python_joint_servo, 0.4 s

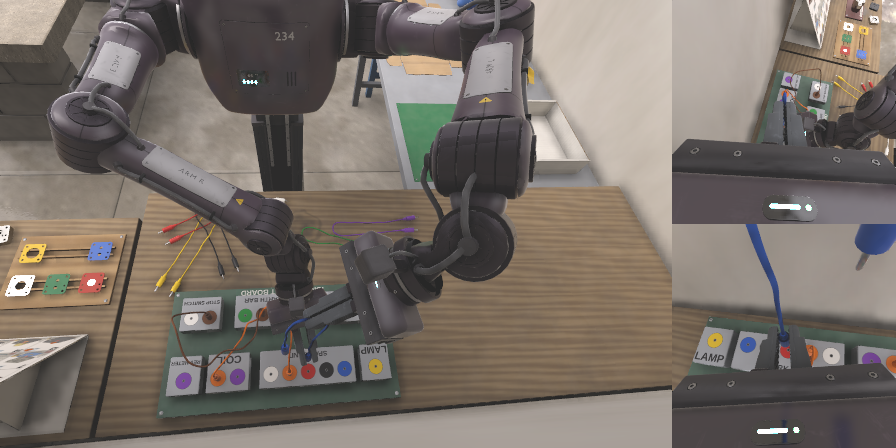R joints 94 8 -112 80 -42 -35 -36, 662 55 1019, 74 15 -65, 19 -98 0, 11. L joints 121 25 -113 58 -49 58 -109, 661 60 1298, 11 -70 -70, -99 -16 0, 2. Torso joints 808. Base. Camera 769 37 1722, -49 12 -87, 9 99 9
right.servo_j([1.638, 0.143, -1.959, 1.392, -0.742, -0.614, -0.628])
right.gripper.move(0.011)
left.servo_j([2.110, 0.428, -1.976, 1.013, -0.849, 1.006, -1.909])
left.gripper.move(0.002)
torso.move(0.808)
base.move(0.000, 0.000, 0.000)

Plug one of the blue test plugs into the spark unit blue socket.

right.servo_j([1.590, -0.015, -1.928, 1.180, -0.767, -0.560, -0.656])
right.gripper.move(0.000)
left.servo_j([2.107, 0.455, -2.064, 0.954, -0.828, 1.090, -1.980])
left.gripper.move(0.000)
